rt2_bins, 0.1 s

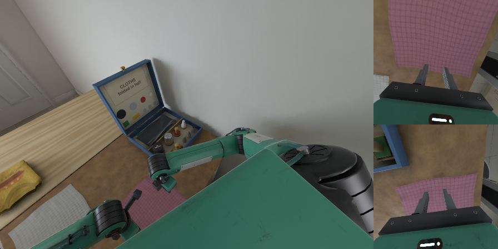R 363 -74 828, -1 0 -100, -93 -37 1, 37. L 292 105 831, -1 -1 -100, -93 -36 1, 39. Base. Head -31 49. Camera 121 -41 1519, 56 -34 -75, -52 -85 0

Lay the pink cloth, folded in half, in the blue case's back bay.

0 128 128 125 128 128 128 169 128 128 125 128 128 128 164 128 128 128 128 128
